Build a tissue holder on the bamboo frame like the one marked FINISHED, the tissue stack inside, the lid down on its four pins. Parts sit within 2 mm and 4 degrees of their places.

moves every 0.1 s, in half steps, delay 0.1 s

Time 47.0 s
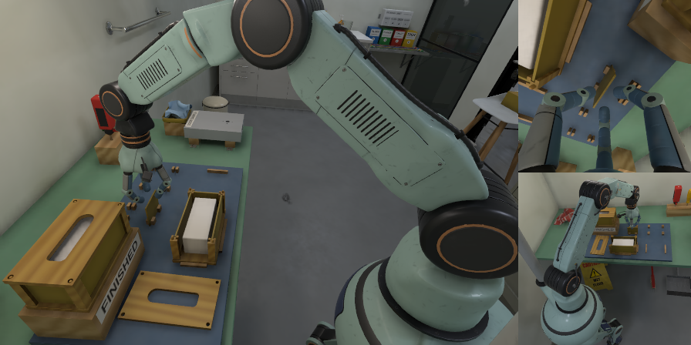C536 R439616380500600501400500504031t500476646i520511646m480511646e509512349

R498508499
R498514499m503498500
R500518500t500505500i496498500m504498500
R500516500i496498500
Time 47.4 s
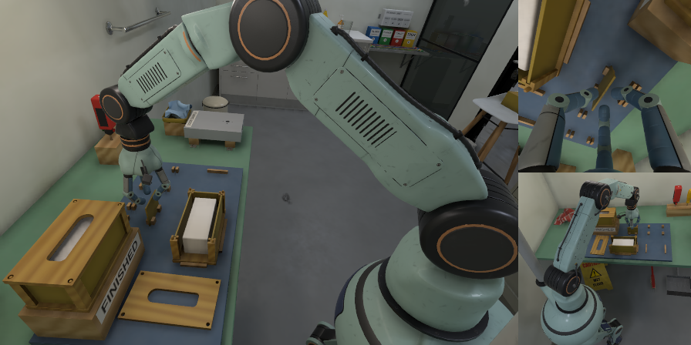C536 R438619380500600501400500504023t500481646i517510646m482510646e508512349

R500510500t500505500i496498500m504498500
Rt500505500i496498500m504498500
Rt500505500i496497500
Rt500505500i496497500m504498500
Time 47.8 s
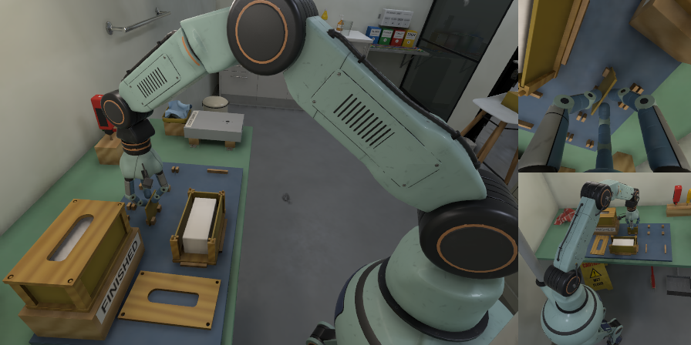C536 R438621380500600501400500504012t500487646i512507647m487507646e508514349

Rt500503500i496497500m504498500
Rt500499500i500500499m504498500
Ri501500499m504497500
R500498500m505497499
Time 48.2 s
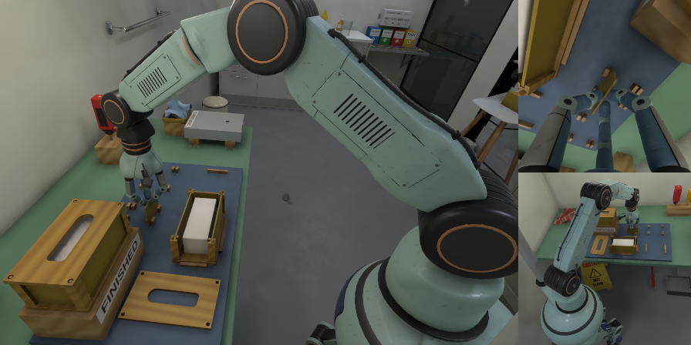C536 R438621380500600501400499504008t500488647i510506647m490506647e508514349

R500484500m503498499
R502468497500502500500t500513494i487492493m512492492
R515450486500518500500t500523486i474485481m523486481
R529440475501536498500t500530480i468481472m530481471
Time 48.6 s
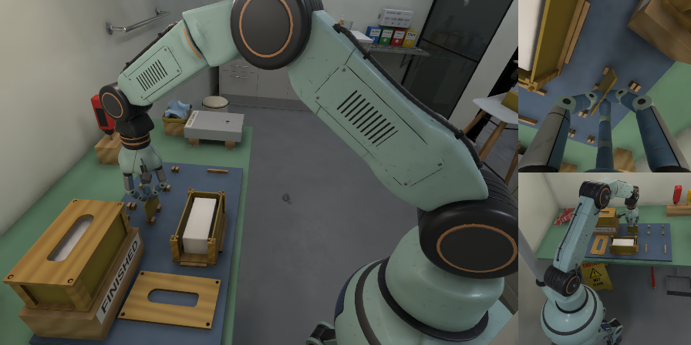C536 R439616379499600501400499507002t500489646i507505645m494505646e509512349

R539440465500548497500t500528480i473483475
R544450458498556499500t500527481i472483474m528481473
R547458458498560499500
R547462458500562497500
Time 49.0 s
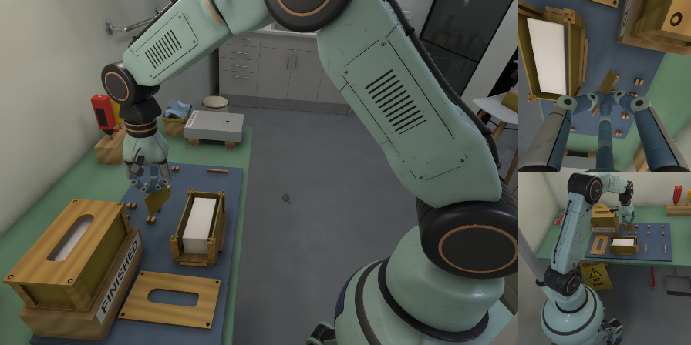C536 R447604371500600501410499543000t500491646i505505644m495505645e517499344

R547466458500562497500m529482472
R546472459500560497500
R547474458498560499500
R545478457498560499500t500526482
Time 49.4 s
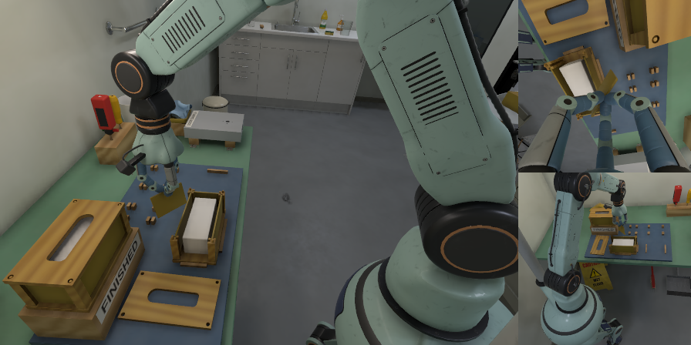C536 R458597362501600501439500579000t500491645i505505644m495505645e527489338

R548482456498560496500
R547490458498560496500
R542500461498556499500
R537508465498550499500
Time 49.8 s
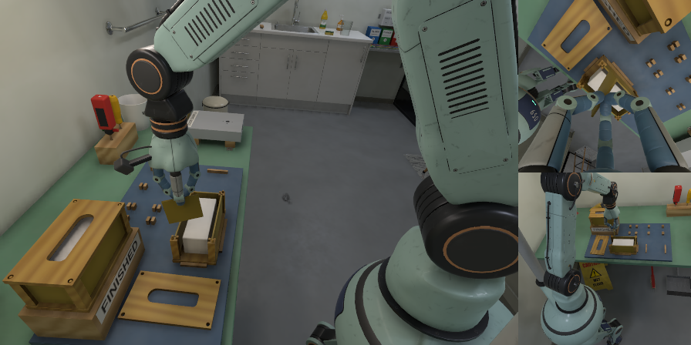C536 R469594351501600499485501599000t500491646i505505644m495505645e537481332

R526520475498536499500
R516528485498522499500
R506522495
R501512498
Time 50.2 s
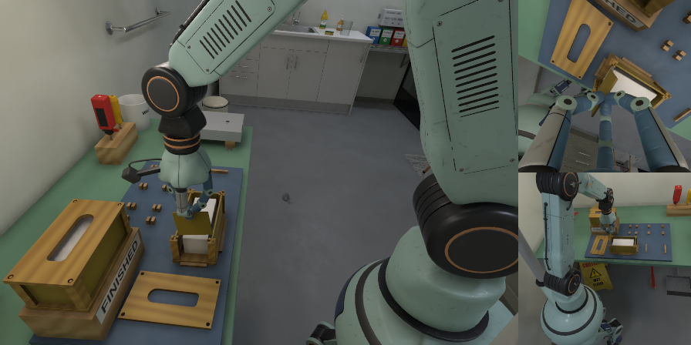C536 R473598347501600498504502600000t500491646i505505644m495505645e538480331

R500508500
R500506500
hold
R500502500
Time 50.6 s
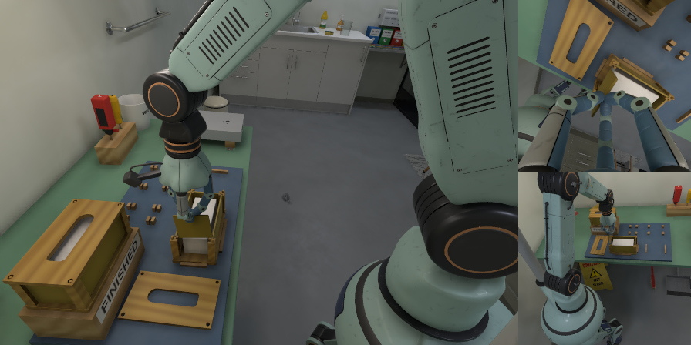C536 R473600347501600498504502600000t500491646i505505644m495505645e537481332

hold
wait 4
R503500500502500507500
R504500498505500514500
R504500498504500515500
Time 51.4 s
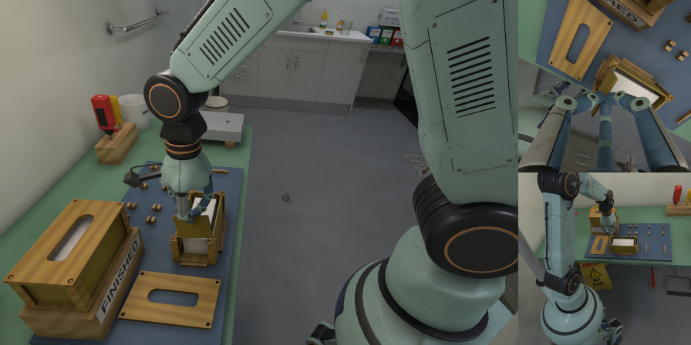C536 R473600347499600498504502600000t500491646i505505644m495505645e538481331

R504502498504500515500
R500504500
R500506500
R500506500
